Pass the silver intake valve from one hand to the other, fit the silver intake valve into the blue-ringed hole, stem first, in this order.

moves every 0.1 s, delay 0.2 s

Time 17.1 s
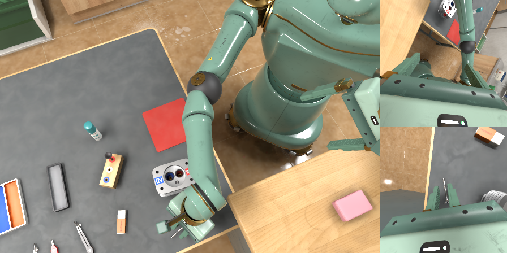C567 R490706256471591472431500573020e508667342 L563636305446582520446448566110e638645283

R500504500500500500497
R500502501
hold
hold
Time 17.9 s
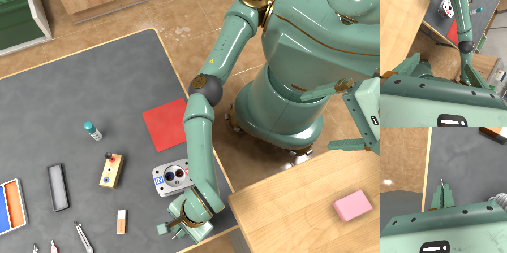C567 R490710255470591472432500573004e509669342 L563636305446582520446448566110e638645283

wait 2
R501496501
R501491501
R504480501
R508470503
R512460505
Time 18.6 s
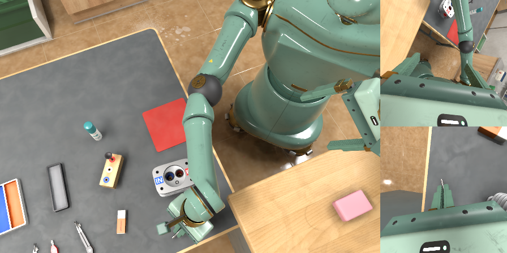C567 R490709255470592473432500573004e508669342 L563636305446582520446448566110e638645283

R515454506
R518450506
R520449507
R521453507500499500500
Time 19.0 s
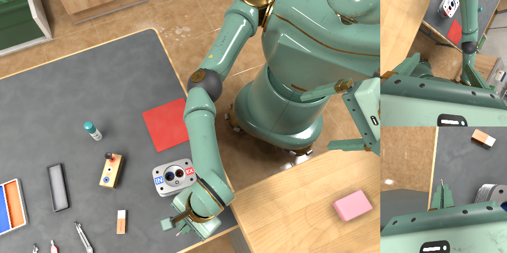C567 R494694257470591472432500573004e508663342 L563636305446582520446448566110e638645283

R522459506500496500500e506476499
R524468504500493500500
R527478502500489500500
R531487500500485500500
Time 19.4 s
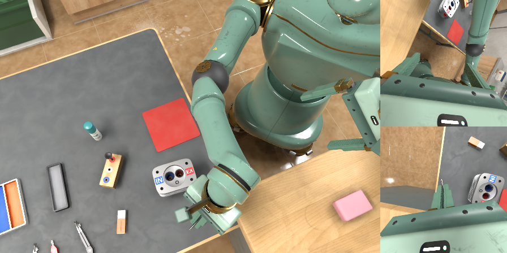C567 R503674260471591471430500571004e511652342 L563636305446582520446448566110e638645282

R533495500500482500500
R533499499500481500500
R532499499500482499500
R533498499500482499500
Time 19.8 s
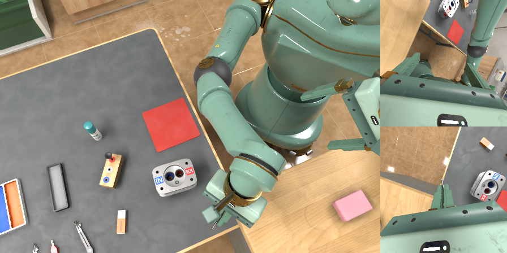C567 R516668260477591466417500556004e512651341 L563636305446582520446448566110e638645282

R533498499500481500500
R534499499500481500500
R534498500500481500500
R532499500500481500500
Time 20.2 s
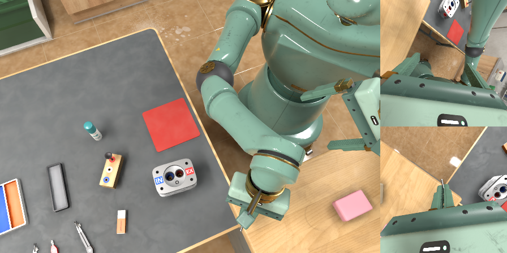C567 R529668259487591461405500531004e514653340 L563636305446582520446448566110e638645282

R530500500500482500500
R526506500500486499500
R521513500500489499500
R513519500500493500500
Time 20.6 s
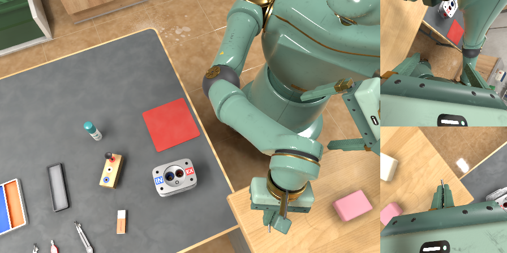C567 R542668259497591459400500506004e518654338 L563636305446582520446448566110e638645282

R506522501500496500500
R502519501
R501513501
R501507501
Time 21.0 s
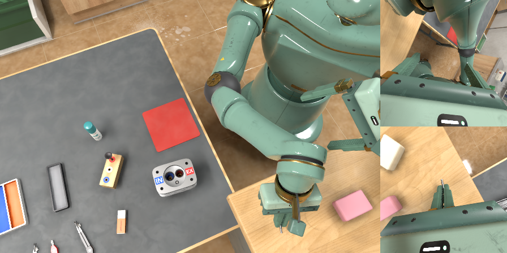C567 R549675259503591459400500492004e518661337 L563636305446582520446448566110e638645282

R500504501
hold
hold
hold
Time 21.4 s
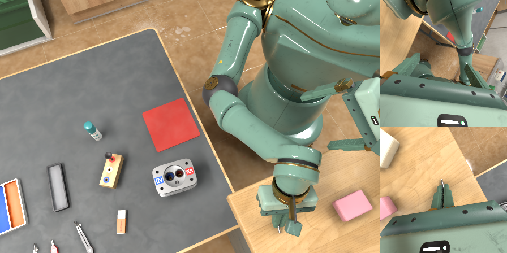C567 R550680259504591459400500491004e517664338 L563636305446582520446448566110e638645282

R500500501
R500501501
R500502500
R500502500500500500516
hold
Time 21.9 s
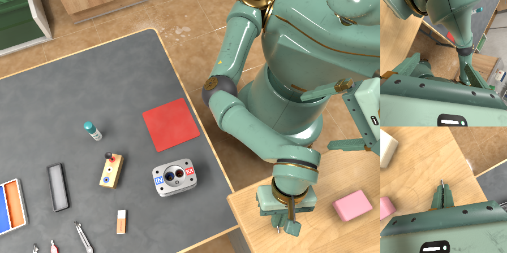C567 R549680259504591459400500491004e517664338 L563636305446582520446448566110e638645282

hold
hold
hold
hold
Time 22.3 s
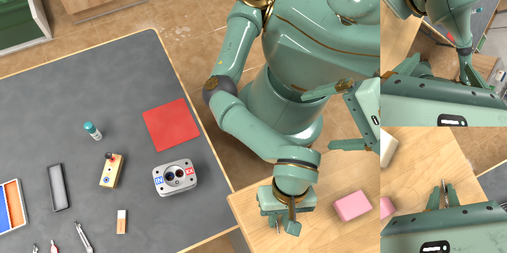C567 R550680259504591459400500491019e517664338 L563636305446582520446448566110e638645282

R499497500
R499491501
R500481501
R500473501 L500500500499499500495
R495469502 L499502496499497498500
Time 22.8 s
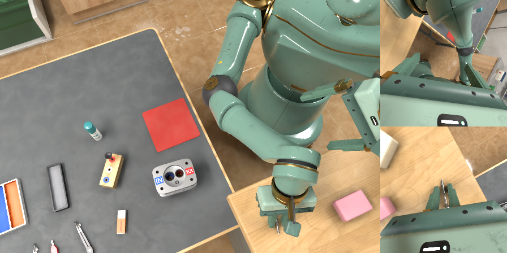C567 R549679259504591460400500491020e517663338 L563636304446582520446448566110e638645282

R487469503499500500500 L497505491499495496490
R477473505498500499500 L494509484499491494500
R470478507498500498500 L492512478499488492488
R466481507498500498500 L491514474499486490500e493492504
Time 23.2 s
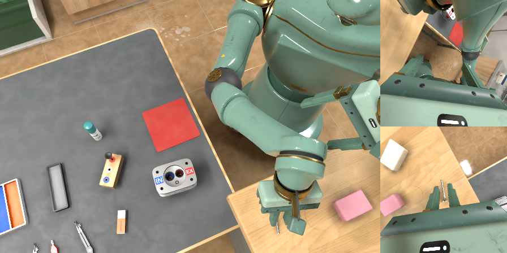C567 R547667260504591459400500491020e518655338 L562637302448584517442451565095e638644283

R464482507498500498500 L491515473499484490488e491493504
R464483508498500498500 L491515473498484490500e490493505
R464484508499500498500 L492515473498484490488
R463483508498500498500 L492514473498484490500
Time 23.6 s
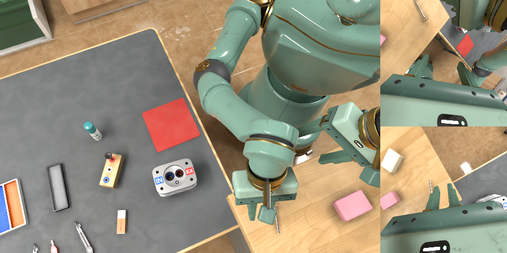C567 R533659262506590456400503491020e511652342 L558643292457590507424460552071e636641284

R463484507498500498500 L492515473498484489490
R465485507 L491517473498484489500
R469486507498500499500 L491519473498484490495
R477489505498500499500 L492523473498484490500
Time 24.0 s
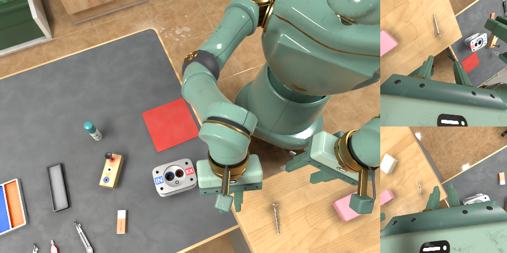C567 R517652265509588454401506491020e504649346 L555650280472596497409474532049e630637287

R485493503499500499500 L492527473498485490500
R493496502 L493528476498486491500
L494526480498488492500
L495520486499491494500
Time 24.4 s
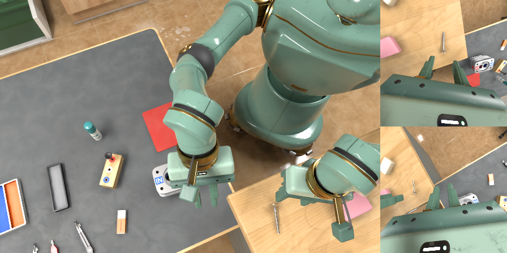C567 R506647267511587453401508490020e502646348 L552660268489599491401490511044e620637292

L497512492499495497500
L499505497499498499500
L500501499
hold
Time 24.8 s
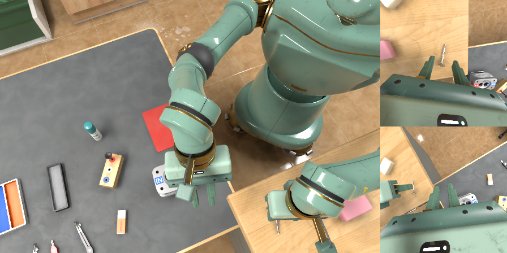C567 R505647267511587453401508491020e502646348 L549668261500599489400499497044e611639296

hold
hold
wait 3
L501499502
hold
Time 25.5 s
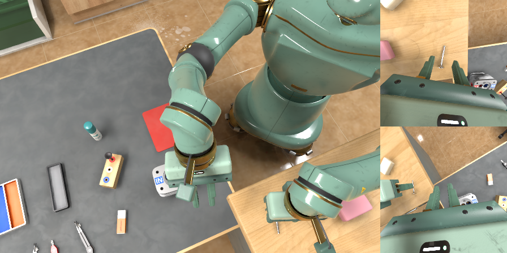C567 R506647267511587453401508491020e502646348 L549669261500599488400499497044e611640296

hold
hold
L500504500500500500493
L501510499500500500477
L501518497e506516492
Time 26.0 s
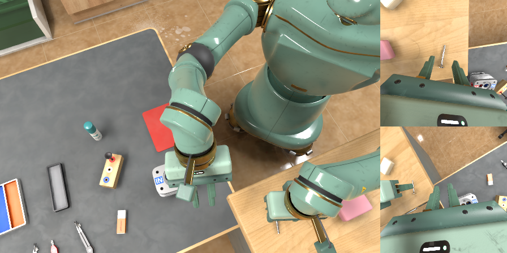C567 R506647267511587453401508491020e502646348 L550669261500599488400499497044e611640296

L502523497
L501522498500499500497
L501516499
L500509501
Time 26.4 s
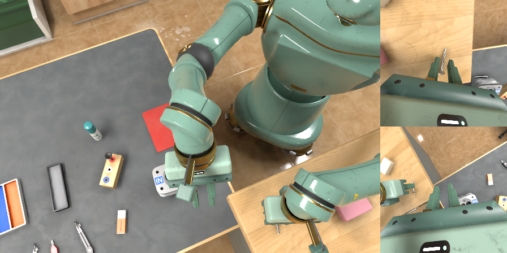C567 R506647267511587453401508491020e502646348 L550678260500599488400500497018e613645292

L500505501
L500502501
hold
L501500500500500500482
